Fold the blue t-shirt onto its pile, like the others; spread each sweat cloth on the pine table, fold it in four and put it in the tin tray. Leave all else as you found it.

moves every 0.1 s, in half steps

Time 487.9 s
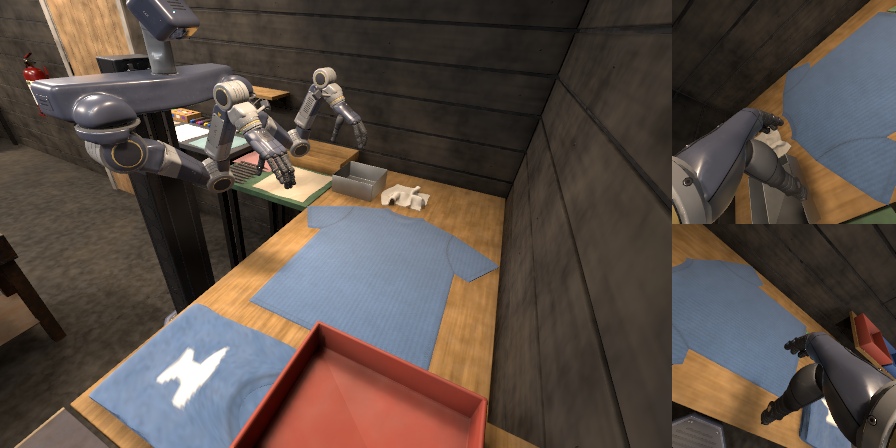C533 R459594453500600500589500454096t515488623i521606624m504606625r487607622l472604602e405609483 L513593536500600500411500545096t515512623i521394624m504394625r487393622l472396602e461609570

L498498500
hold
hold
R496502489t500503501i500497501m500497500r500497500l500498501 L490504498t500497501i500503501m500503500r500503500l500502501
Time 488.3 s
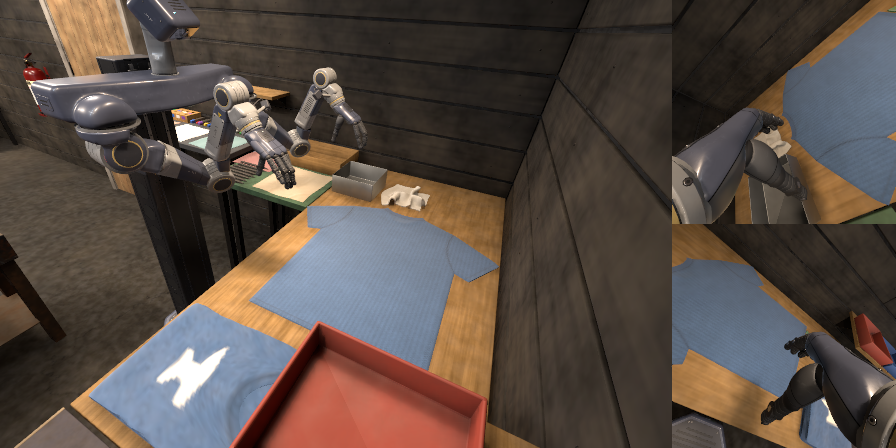C533 R459594452500600500589500455096t515488623i521606624m504606625r487607622l472604602e405609483 L513594536500600500411500546096t515512623i521394624m504394625r487393622l472396602e461609570

R494508476t500507502m500498500r500494500l500496502e495500503 L485512495t500493502m500502500r500506500l500504502e484510509
R493516464t500503501m500497500r500497500l500498501e490498510 L479522494t500497501m500503500r500503500l500502501e470512519
R492524456t500505501i500496501m500498500r500494500l500496502e488500510 L473530495t500495501i500504501m500502500r500506500l500504502e460516519
R492532446t500516503i500489503m500494501e486498509 L469538492t500484503i500511503m500506501r500505500e449522521
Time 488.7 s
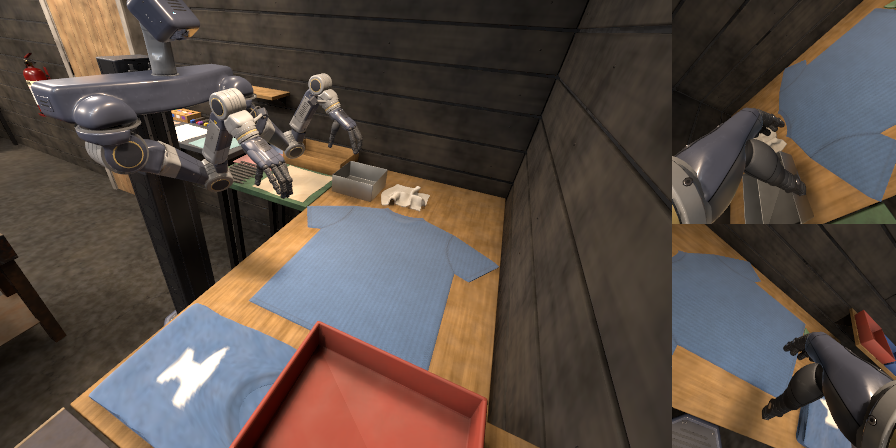C533 R458598445500600500589500455095t515493625i521602625m504603625r488601622l472601604e403609484 L509599535500600500411500545094t515507625i521398625m504397625r488399622l472399604e455612573

R494538438t500504500i500495500m500495500r500495500l500498501e486496511 L465544489t500496500i500505500m500505500r500505500l500502501e441522521
R494542436t500500499i500498499m500496500r500495500l500496502e488492512 L463548491t500500499i500502499m500505500r500505500l500504502e435522520
R492546437t500499498i500498498m500493499r500495500l501494503e496502501 L463552491t500501498i500502498m500507499r500505500l501506503e438532506
R491548441t500500499i500496498m500495500r500495500e503520486 L465554491t500500499i500504498m500505500r500505500e443544487
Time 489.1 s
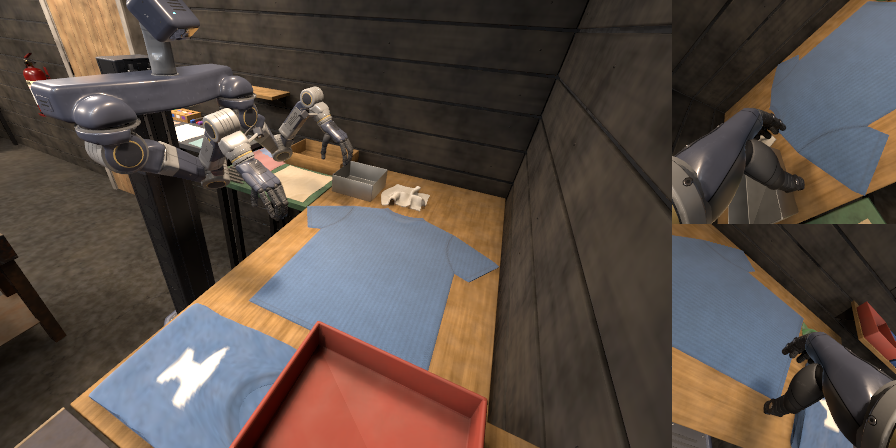C533 R457609430500600500589501455079t515500625i521594626m504595625r488593622l472594607e401608486 L501611533500600500411500545079t515500625i521406626m504406625r488407622l472406607e441618576

R493550442t500503500i500492499m500495500r500495500l500494502e505528476 L467552492t500497500i500508499m500505500r500505500l500506502
R494552446t500504500i500496500m500495500r500495500 L469552490t500496500i500504500m500505500r500505500
R493552450t500508500i500495500m500495500r500495500l500496501 L469554492t500492500i500505500m500505500r500505500l500504501
R493554452t500504500i500495500m500495500r500495500l500496500 L471556492500498500500t500496500i500505500m500505500r500505500l500504500
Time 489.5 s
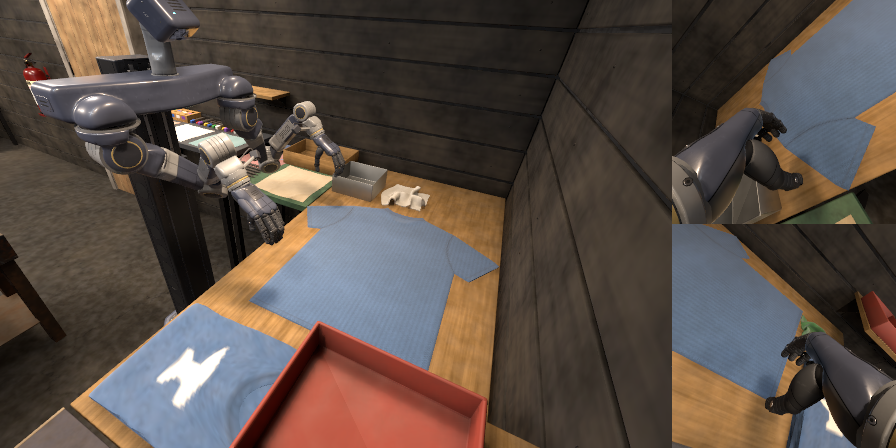C533 R457620419500600500589500455067t515506625i521587625m504589625r488587622l472589609e402615480 L494624531500600500411500545067t515494625i521413625m504411625r488413622l472411609e429629568

R493556454t500506500m500495500r500495500l500494500 L473556493t500494500m500505500r500505500l500506500e446552430
R494556458i500495500m500495500r500495500 L475554493t500497500i500505500m500505500r500505500e453556405
R495558462t500507500i500495500m500495500r500495500l500494500 L477554493t500493500i500505500m500505500r500505500l500506500e460554382
R495560464t500503500i500495500m500495500r500495500l500496500 L477556491t500497500i500505500m500505500r500505500l500504500e463544368
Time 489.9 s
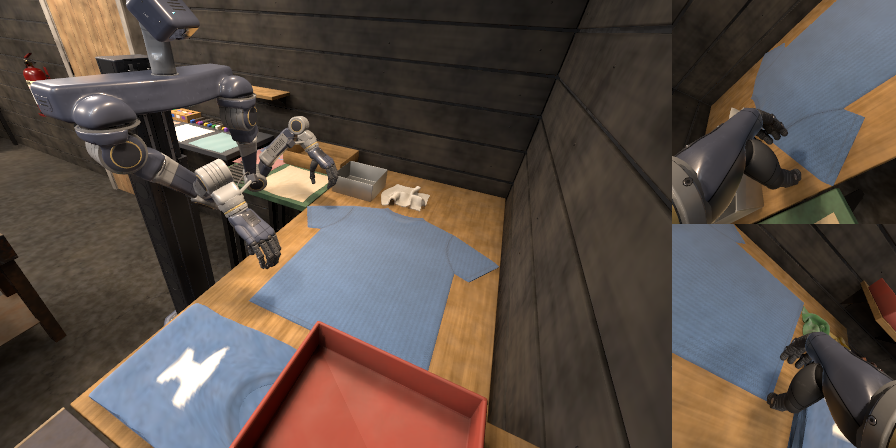C533 R456632411500600500589500455057t515510625i521581625m504583625r488582622l472582609e399622474 L490635530500600499410500545057t515490625i521419625m504417625r488418622l472418609e418641547

R494562466t500507500i500495500m500495500r500495500l500494500e477528483 L479558492t500493500i500505500m500505500r500505500l500506500e466530361
R496564471t500504500i500495500m500495500r500495500e472526484 L479558494t500496500i500505500m500505500r500505500
R497564475t500504500i500495500m500495500r500495500l500496500e471526484 L481556494t500496500i500505500m500505500r500505500l500504500
R496558481t500504500i500496500m500495500r500496500e472522486 L485548495t500496500i500504500m500505500r500504500e474492413
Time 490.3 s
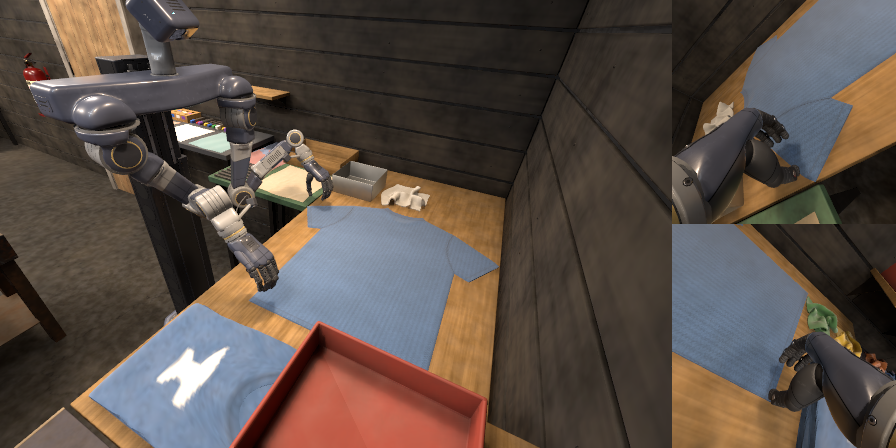C533 R455646404500600500589500455045t515516625i521575625m504577625r488575622l472576609e393628471 L486648528500600499410500544045t515484625i521425625m504423625r488425622l472424609e411645518

R495550485t500505500m500495500e476516489 L487540495t500496500m500504500e475490442
R498536489i500497500m500499500e481512492 L490532498t500498500m500501500e481492464
R497524493t500511498i500494499m500497499e489508496 L494522499t500492498i500505499m500502499e488494477
R498512498t500501500i501500500m500499500e494504499 L496510499t500498500i500501500m500501500
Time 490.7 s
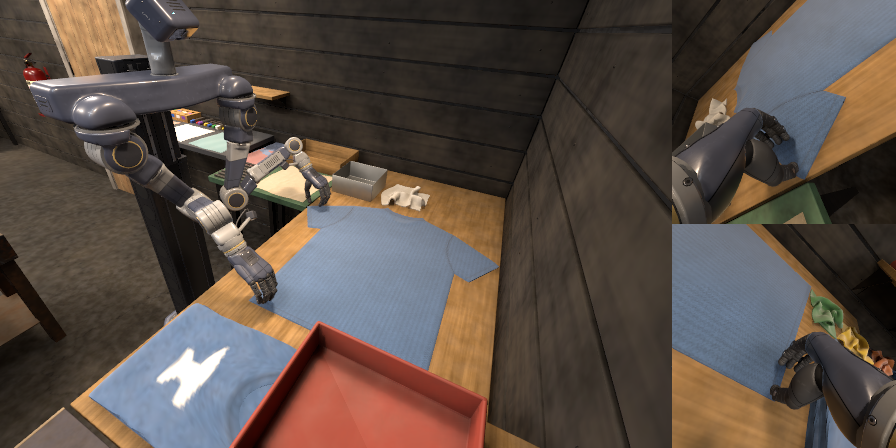C533 R455655401500600500589500455031t515525624i521569625m504573625r488573622l472575609e389631469 L484656528500600500411500545034t515478624i521430625m504427625r488427622l472425609e407643508

R498504500500498500500i500502500e498500500 Lt500495499i500502500
Lt500502501i500498501
Li500498500
hold
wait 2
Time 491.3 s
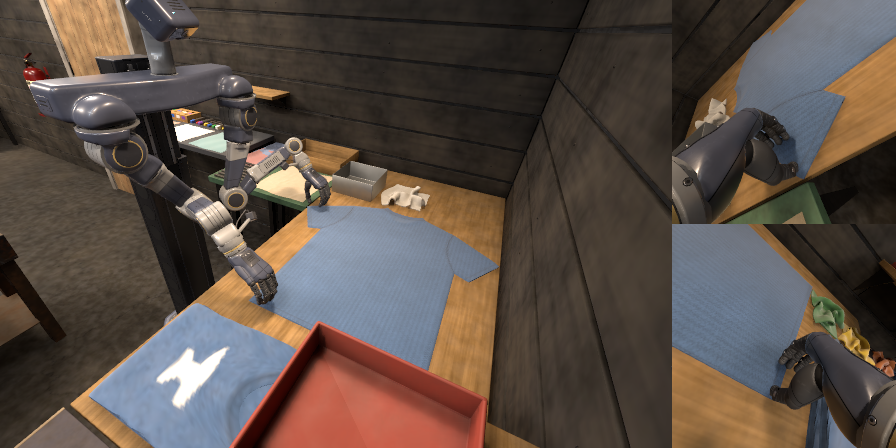C533 R455656401500600500589500455036t515521625i521572625m504572625r488573622l472575609e389631469 L484656528500600500410500545036t515479625i521428625m504428625r488427622l472425609e407643508

R498498502 L498496500
hold
R498498500
hold
hold
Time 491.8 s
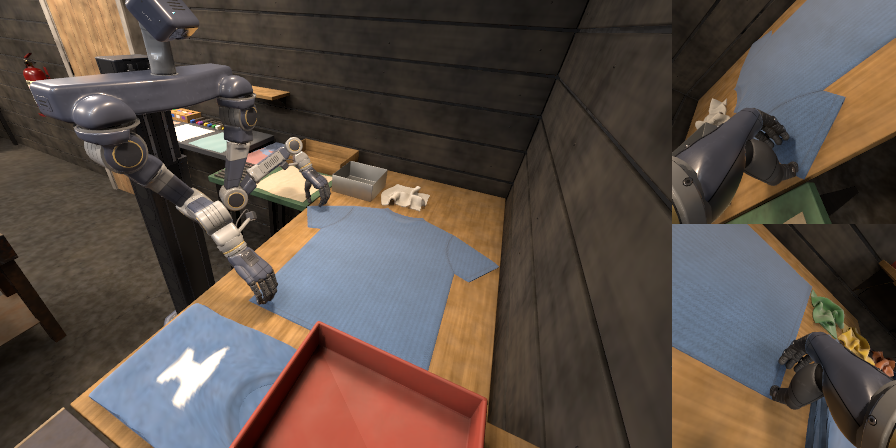C533 R455656401500600500589500455036t515521625i521572625m504572625r488573622l472575609e389631469 L484655528500600500410500545036t515479625i521428625m504428625r488427622l472425609e407643508

R498510502499500496500 L498510502499500496500
R496522501497500493500 L499522504499502494500e490496480
R496522499 L498522502e488498488
R498518500 L498518500e489498494
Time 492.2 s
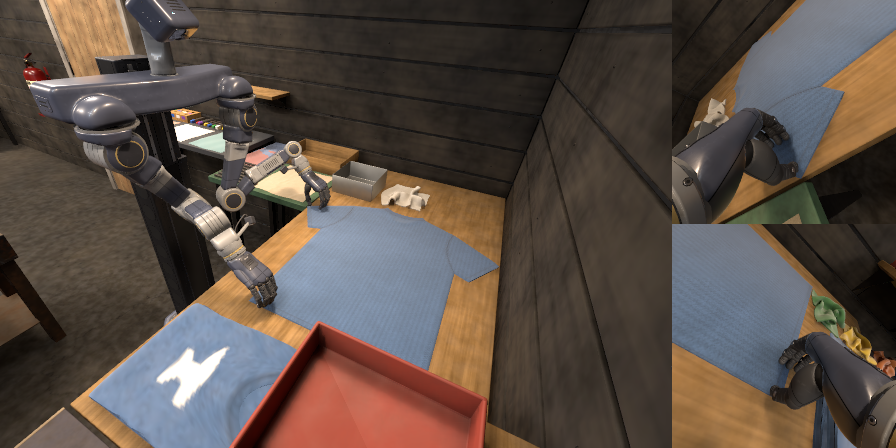C533 R455660401502600499589497455036t515521625i521572625m504572625r488573622l472575609e385632469 L484660528502600499411502545036t515479625i521428625m504428625r488427622l472425609e405642505

R500512500 L498512500e492498498
R498508500 L498508500e494498501
L498504500
hold
hold
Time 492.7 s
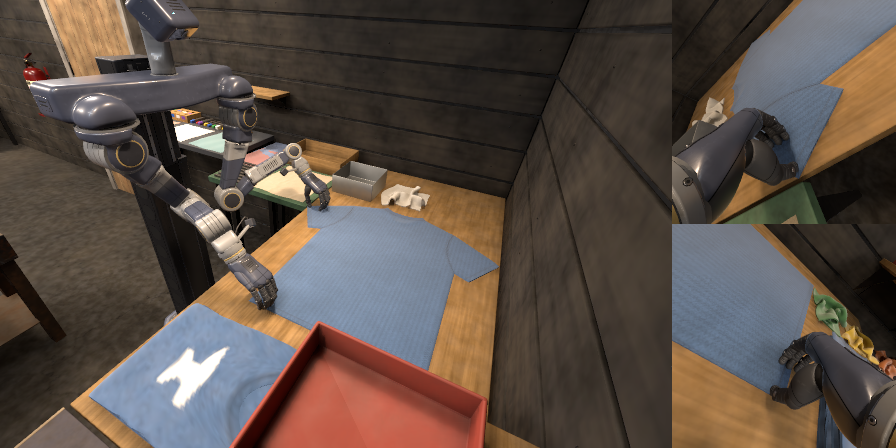C533 R455661401502600499589497455036t515521625i521572625m504572625r488573622l472575609e384632469 L484661528502600499411502545036t515479625i521428625m504428625r488427622l472425609e404642505

R498504500 L498504500
R498506500 L498506502t500499499
hold
hold
Rt499499500 L500504500
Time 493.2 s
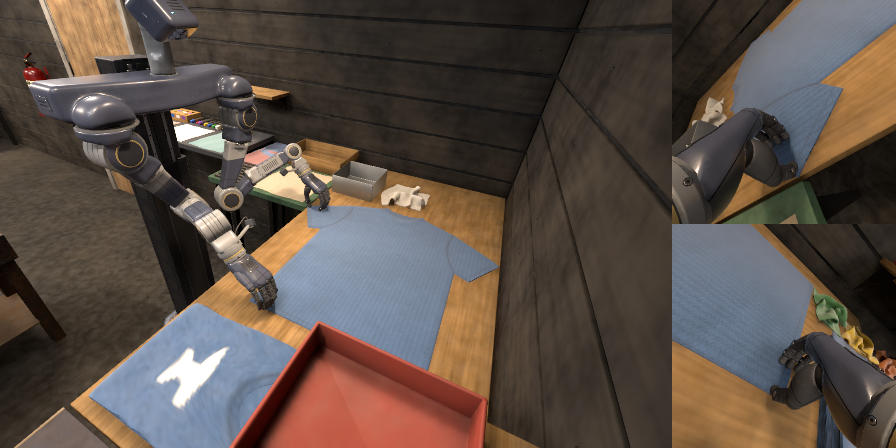C533 R455661401502600499589497455036t515522624i521572625m504572625r488573622l472575609e384632469 L484661528502600500411502545036t515479624i521427625m504427625r488427622l472425609e404642505

Lr500503500l500503500
Rt500501500r500497500l500497500 L500504500t500495500i500503500m500502500r500506500l500506500
R500504500t500506499i500497500m500498500r500494500l500494500 Lt501487498i500507499m500504499
R502504498t501513497i500494499m500497499 L502504498t502477494i500512497m500506498
Rt502523493i500488497m500494498 Lt503470489i500517495m500509497r500502500l500502500
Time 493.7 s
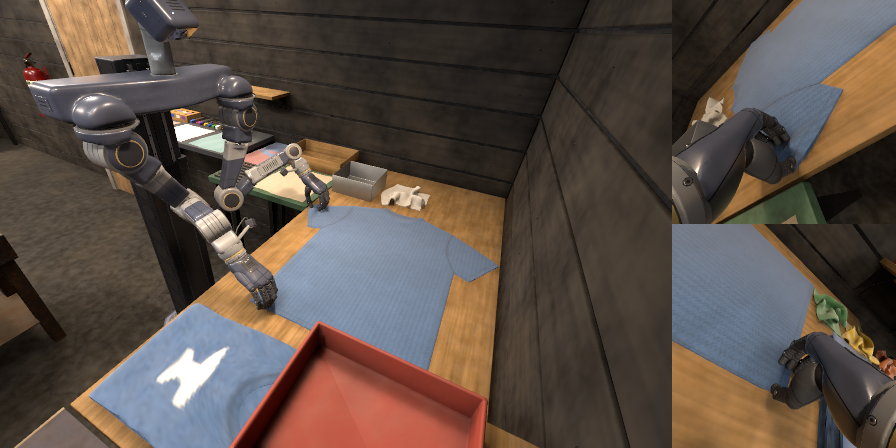C533 R455662401502600499589497455029t515527623i521570625m504571625r488568622l472570609e384632469 L484662528503600499411503545019t516467622i521433624m504431624r488433622l472431609e404642505

R502504498t503530489i500484495m500491497r500498500l500498500 L502502498t502478492i500514496m500508498r500503500l500503500
R500502498t502523491i500486496m500492498r500498500l500498500 Lt501490496m500506499r500504500l500504500
R498500498t501515494i499490497m500493499r500496500l500496500 L500498498t500496499i499507499m500504500r500505500l501505500
R500500498t501510497m500495500r500496500l501495500 L500500498t500498500m500503501r500504500l501505500
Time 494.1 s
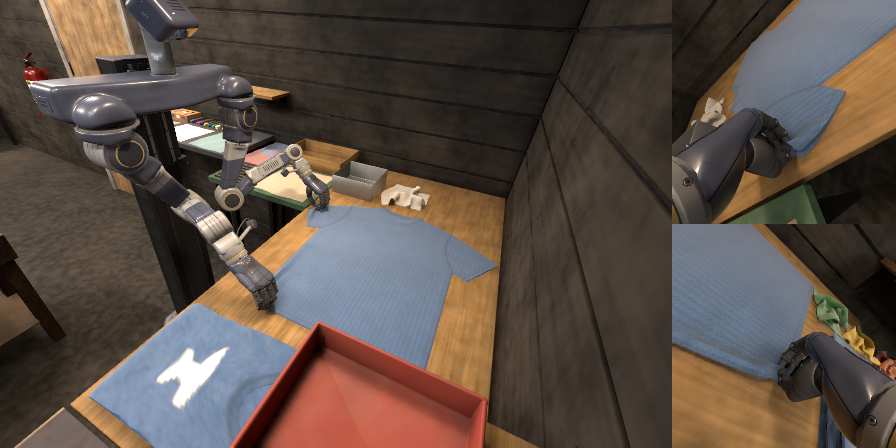C533 R456662401502600499589497455000t517548617i521561623m504563622r488566622l472568609e384633469 L485662528502600499411502545000t517452617i521440623m504439622r488436622l472434609e404642505

Rt501508497i499489497r500496500 L502500498t500497500r500504500l500504500
R500500498t501507498i500489498m500496500r500496500l500496500 Li500507499m500502501r500504500l500504500
R502500498r500496500l500497500 L500502498i500508498m500502500
R502502498t501508497i500489497m500496499l500497500 L502502498t501495499m500503500r500503500l500503500
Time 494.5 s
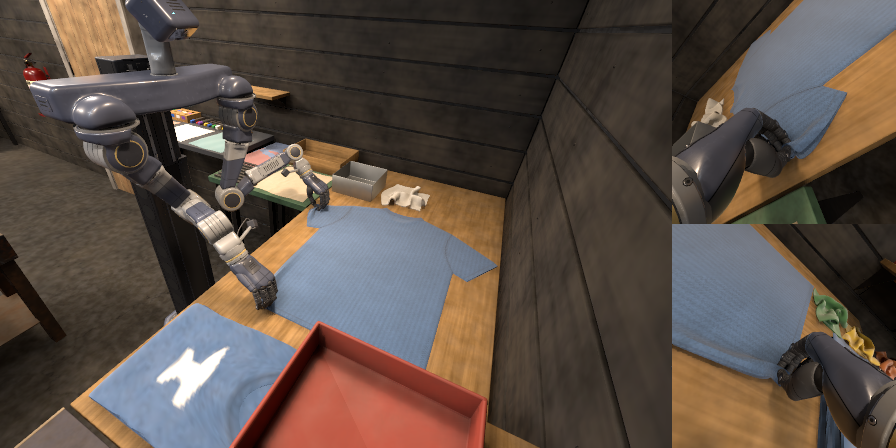C533 R456662401503600499589497455000t517548619i521561624m504560623r488561622l472562609e385633468 L486662527503600499411503545000t516454619i521441624m504442624r488441622l472440609e404642506

R502502498t501510496i500488496m500495499r500497500l500497500 L502502498t501492497i500510497m500503499
R502502498 L502502498t501490496m500503499r500502500l500502500
Rt501514494i499485495m500495499r500498500l500498500 Lt501487494i499513495m500504498r500502500
R502502498t502518490i498483493m500494497r500498500l500498500 L500502498t502483491i499515494m500505498l500501500
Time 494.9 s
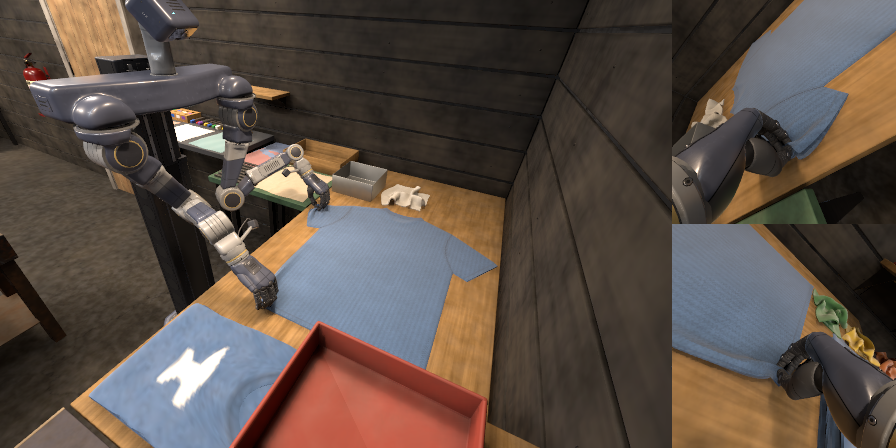C533 R457662400503600499589497455000t517548619i522560625m504558624r488557622l472559609e386633468 L486662527503600499411503545000t517454620i522442624m504444623r488444622l472442609e404642506

Rt502520489i498481493m501493497 L503502496t502480490i499517493m500506498l500501500
R502504498t503522488i499480492m501492497r500498500l500498500 Lt503478488i499518492m500506498r500501500l500501500
L500502498t502478488i498519492m500506498r500501500l500502500
R500502498t504523487i500479491 Lt502477487i497520492m501506498r500502500
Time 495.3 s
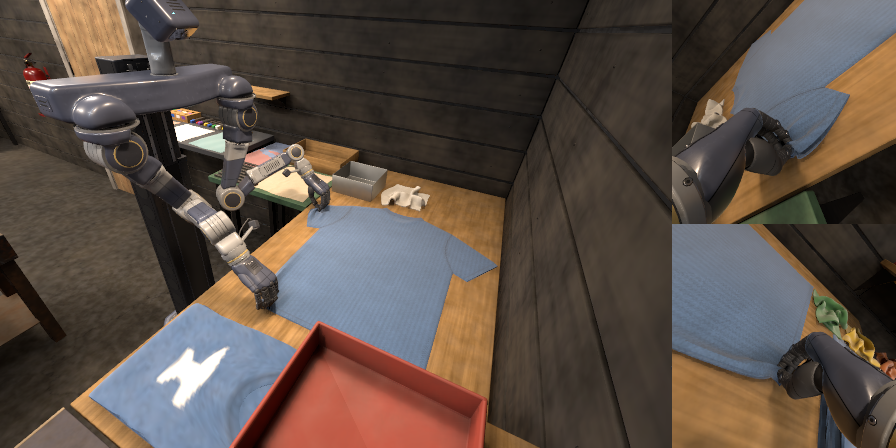C533 R458662400503600499589497455000t516548619i520560625m504556624r488555622l472557609e386633468 L487662527503600499411503545000t518452619i523441625m504447623r488446622l472444609e404642507

Ri500478491m500492496r500499500l500499500 Ll500502500
Rt504523487r500499500 Lt502477487i497521492m501506498r500502500
Rm500491496l500499500 Li497522491m500506497
Rt503523487r500499500 L500504500t502476486m500507497l500501500
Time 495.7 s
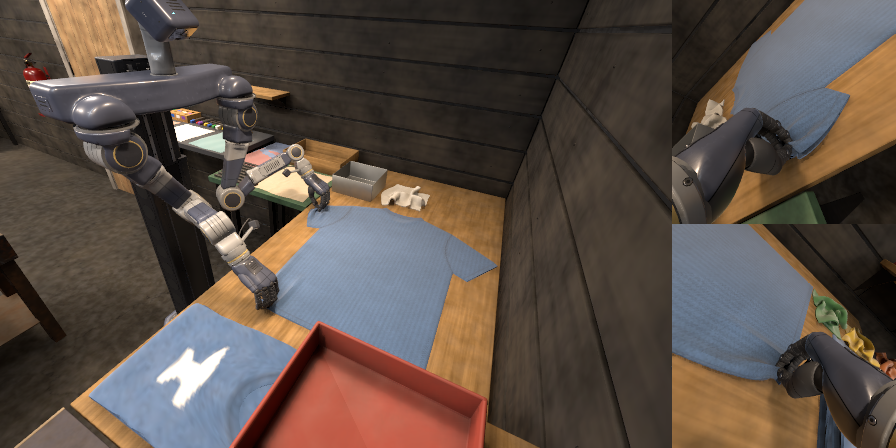C533 R458661400503600499589497455000t517550619i523559625m504556624r488554622l472556609e386633468 L487661527503600499411503545000t519452620i526443625m504447623r488448622l472446609e404642507

Lt501475486r500502500l500502500
Rr500499500l500499500 L498502500i490516493
R498504500i497478491 Lm501508497
Li491518492
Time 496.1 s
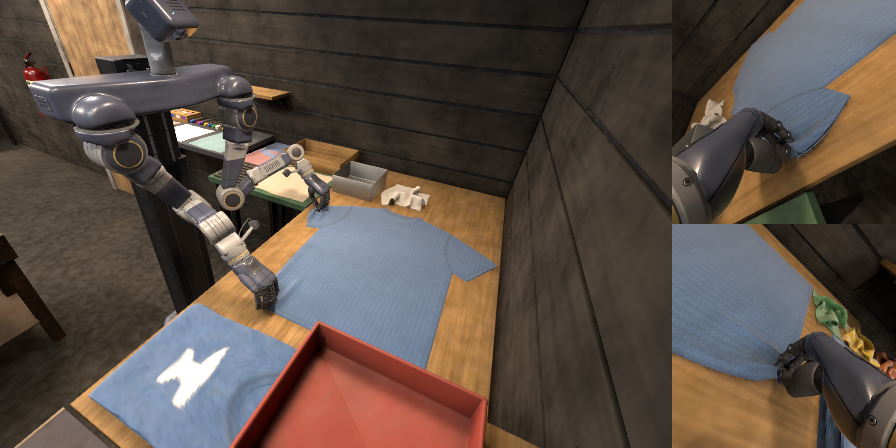C533 R458661400503600499589497455000t517551619i526558625m503555624r488553622l472555609e386633467 L487661527503600499411503546000t516450620i525443626m504447624r488450622l472448609e404642507

Rm501491496r500499500 Lt503476486i495521490r500501500l501501500
Rt503522487i490485493l501499500 Li498523490
Rr500499500
Ri492484493m502490496 Li500525489m500509495
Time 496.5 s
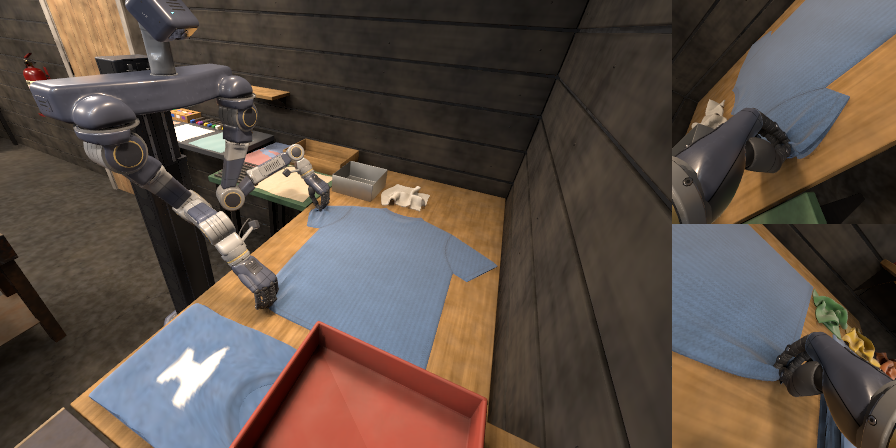C533 R458661400503600499589497455000t514552619i524556625m502557625r488552622l473554609e386633467 L487661527503600499411503545000t517450620i519441626m505447625r488450622l473448609e404642507

Ri495481491r500499500l500499500
Rt505521487
Rm501488495 Lt502476485
Ri492482492 Lr500501500l500501500
